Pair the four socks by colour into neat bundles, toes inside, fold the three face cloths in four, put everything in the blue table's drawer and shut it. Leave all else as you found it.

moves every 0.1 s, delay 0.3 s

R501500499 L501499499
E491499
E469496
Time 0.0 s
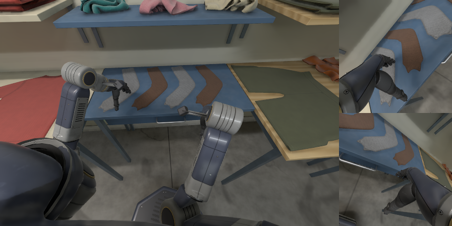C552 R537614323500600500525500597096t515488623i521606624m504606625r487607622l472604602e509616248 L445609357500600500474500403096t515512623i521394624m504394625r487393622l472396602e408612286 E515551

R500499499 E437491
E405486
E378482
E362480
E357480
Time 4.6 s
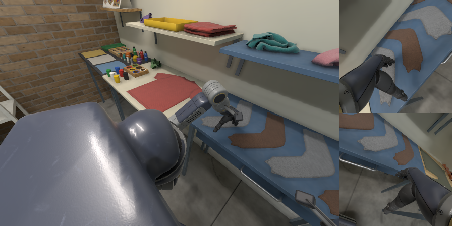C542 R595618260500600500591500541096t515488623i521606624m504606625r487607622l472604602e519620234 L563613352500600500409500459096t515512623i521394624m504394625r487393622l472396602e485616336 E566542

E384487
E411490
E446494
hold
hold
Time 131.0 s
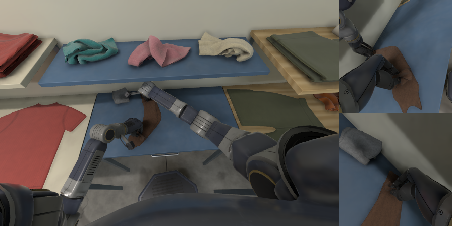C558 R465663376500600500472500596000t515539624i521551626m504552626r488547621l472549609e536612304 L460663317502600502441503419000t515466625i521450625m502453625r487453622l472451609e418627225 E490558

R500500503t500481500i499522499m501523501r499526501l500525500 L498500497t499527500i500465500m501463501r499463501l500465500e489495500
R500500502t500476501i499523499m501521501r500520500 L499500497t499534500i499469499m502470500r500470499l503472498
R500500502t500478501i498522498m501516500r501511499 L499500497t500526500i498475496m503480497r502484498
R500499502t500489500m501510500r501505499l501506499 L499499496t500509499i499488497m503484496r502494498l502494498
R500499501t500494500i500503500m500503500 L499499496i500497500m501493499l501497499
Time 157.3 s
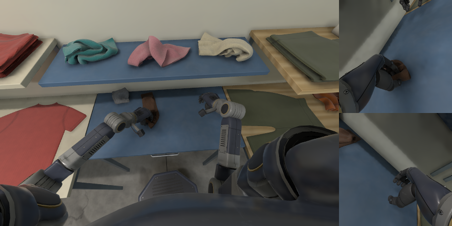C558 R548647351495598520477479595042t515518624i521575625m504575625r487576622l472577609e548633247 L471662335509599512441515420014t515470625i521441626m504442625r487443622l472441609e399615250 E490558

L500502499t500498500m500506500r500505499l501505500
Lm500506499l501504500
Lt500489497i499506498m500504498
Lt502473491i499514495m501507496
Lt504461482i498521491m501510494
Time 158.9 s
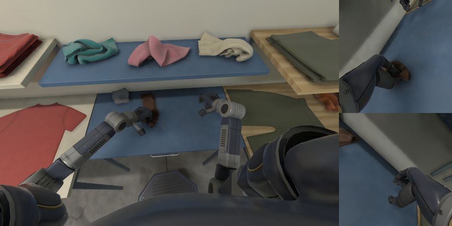C558 R548647351495598520477479595042t515518624i521575625m504575625r487576622l472577609e549633247 L471662336509599511441514420001t516465625i521448626m508449626r487452622l473451609e400615251 E490558

L501488500497496502500
L501487501497495502500
L503486503497493502500
L504487506497491502500
L504489507497489502500
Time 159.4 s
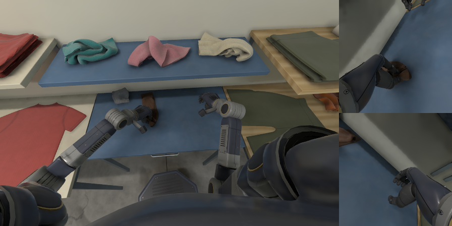C558 R548647351495598520477479595042t515518624i521575625m504575625r487576622l472577609e549633247 L471659336505600508444510418001t516465625i521449626m509449626r487452622l473451609e401615253 E490558

L503491508498489502500
L502494509499489501500
L501496509499489500500
L500497509499489500500
L500498509500489501500
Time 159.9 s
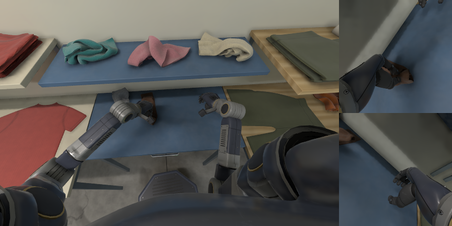C558 R548647351495598520477479595042t515518624i521575625m504575625r487576622l472577609e548633247 L473653339501600503459503409001t516465625i521449626m509449626r487452622l473451609e406616260 E490558

L500499509500490501500
L500499509500490500500
L499500510500489500500
L499501511499489500500e507496514
L498502511499489500500
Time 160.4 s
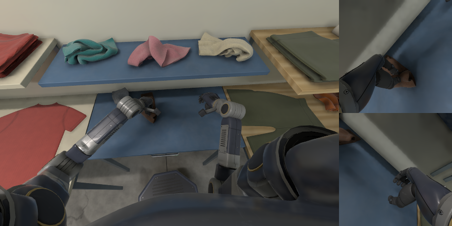C558 R548647351495598520477479595042t515518624i521575625m504575625r487576622l472577609e548633247 L473651345500600502479501402001t515465625i521449626m509449626r487452622l473451609e411617266 E490558

L497504511499489500500
L497505510498489501500
L497505510498490500500
L497506509497491500500
L497507508496491500500
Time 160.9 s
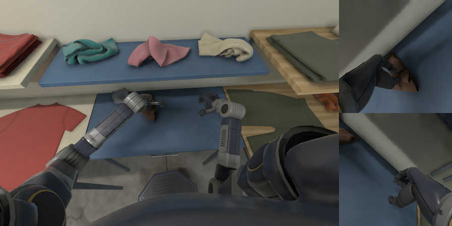C558 R548647351495598520477479595042t515518624i521575625m504575625r487576622l472577609e548633247 L472653351500600499500499400001t515465625i521449626m509448626r487452622l473451609e415616271 E490558

L497508507494492499500
L498508506494494499500
L499506504495496499500
L499504502497497499500
hold
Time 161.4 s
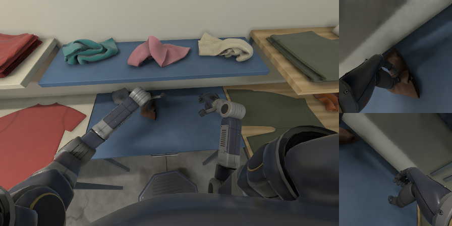C558 R548647351495598520477479595042t515518624i521575625m504575625r487576622l472577609e548633247 L470657356501600491518491402001t514465625i521449626m509448626r487452622l473451609e420614278 E490558

hold
L499500500501500500500
L499500501502500501500t505465483i498517492m496510494r500498500l499497501
L499500501503500501500t502486494i500500498m496498498r500492500l498490501
L500500502504500501500t501507499i500485499m497485499r499481501l498480501
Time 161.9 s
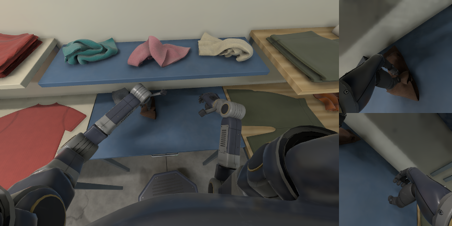C558 R548647351495598520477479595042t515518624i521575625m504575625r487576622l472577609e548633247 L470659358503599487522486403001t514465625i521449626m509448626r487452622l473451609e421613280 E490558

L499500502504500501500t501513500i499483500m499486499r500478501l501480499
L499500503504500501500t501517501i499482499m499484499r501486500
L499500503504500501500t500514501i499490500m499492500r501494499
L499499503504500501500t500509500i500497500m500497500l500498500
L499499503503500500500i500501500
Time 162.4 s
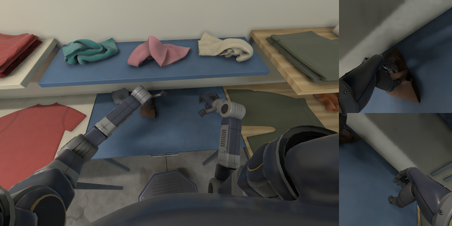C558 R548647351495598520477479595042t515518624i521575625m504575625r487576622l472577609e548633247 L470659359501600493522492403022t515471624i521434626m504434625r487432623l472431610e421614279 E490558

L498500504503500500500i500502500
L498500504504500501500t501500500e498498501
L499500504504500501500t500498500
L498499506504500501500t500497500
L498500506504500501500t500496500
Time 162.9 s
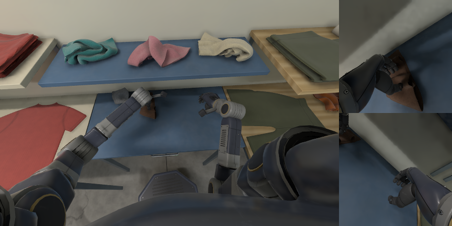C558 R548647351495598520477479595042t515518624i521575625m504575625r487576622l472577609e548633247 L469659362500600499522499403039t515483624i521429625m504429625r487429622l472427609e421614278 E490558

L498500507504500501500t500495500
L498500507503500501500
L498500508503500501500t500496500
L497500508504500501500
L498500505t500497500
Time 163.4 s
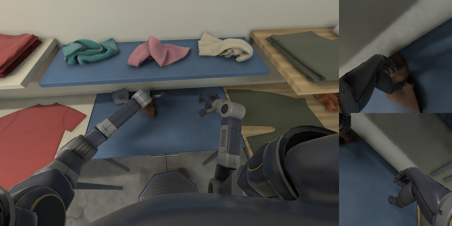C558 R548647351495598520477479595042t515518624i521575625m504575625r487576622l472577609e548633247 L468659366498600506522506403034t515479624i521430625m504429625r487429622l472427609e421614279 E490558

hold
Lt499499500
hold
L500499499t499504500i500496500m500496500r500495500l500495500
L500496499t500506500i500495500m500495500
L500493499501500500500t500507500
L500488497503500500500t500506500
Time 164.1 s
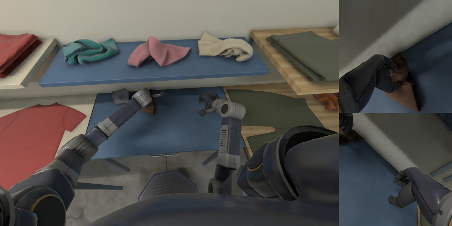C558 R548647351495598520477479595042t515518624i521575625m504575625r487576622l472577609e548633247 L467659369497599510522510403031t515476624i521430625m504429625r487429622l472427609e421613279 E490558

L500485494504500500500
R500499499 L501488492503501500500t500501500
L501494489503502500500t501499500
L500497485503505501500e491506487
L500498481503509501500e488506482
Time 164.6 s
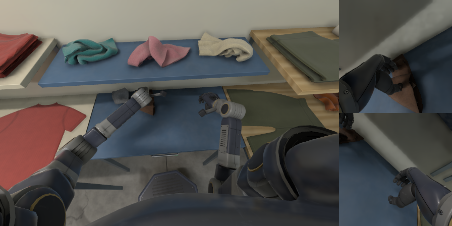C558 R548647351495598520477479595042t515518624i521575625m504575625r487576622l472577609e548633246 L467654368497599513522513403044t514483624i521425625m504424625r487424622l472423609e420614278 E490558

L500499477502512500500t500499500e486508475
L500499474502514500500e486508471
L500499474502515500500e485506471
L500499476501514500500
L500499481500511500500
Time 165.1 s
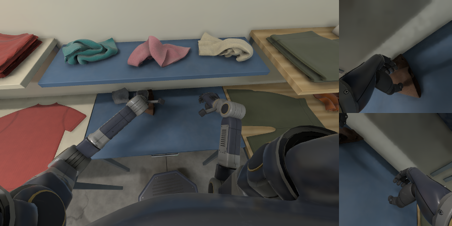C558 R548647351495598520477479595042t515518624i521575625m504575625r487576622l472577609e548633247 L467652360499598519509519402043t515482624i521425625m504424625r487424622l472423609e415618269 E490558

L501500488500507500500
L500500494
L500499498500501499500
L500499499
L500500499
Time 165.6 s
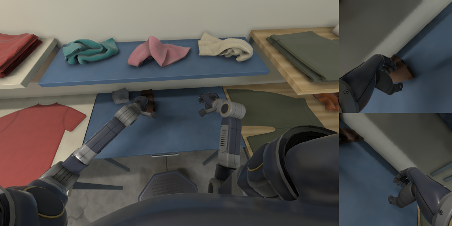C558 R548647351495598520477479595042t515518624i521575625m504575625r487576622l472577609e549633247 L468652349503598521487521403042t515482624i521425625m504424625r487424622l472423609e409619257 E490558

L500500500
L499502503500499501500
L497504507
L496508511500498501500
L495512512
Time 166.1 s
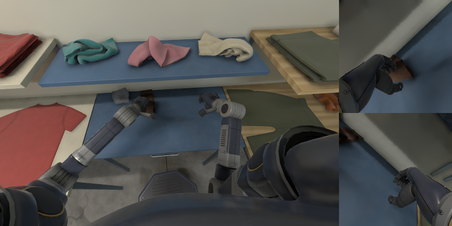C558 R548647351495598520477479595042t515518624i521575625m504575625r487576622l472577609e549633247 L468652349504598521487521403042t515482624i521425625m504424625r487424622l472423609e408619256 E490558

L497515508500498500500
L499516503
L501513500500500500500
L500509499
L500506499
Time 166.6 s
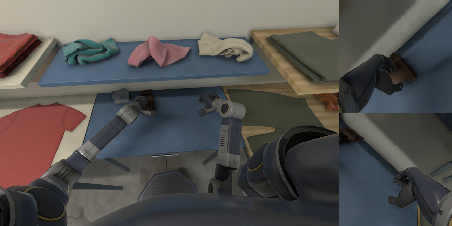C558 R548647351495598520477479595042t515518624i521575625m504575625r487576622l472577609e549633247 L466659354502598520490520403042t515482624i521425625m504424625r487424622l472423609e410620258 E490558

hold
Lm500500501
hold
Lr500499500
hold
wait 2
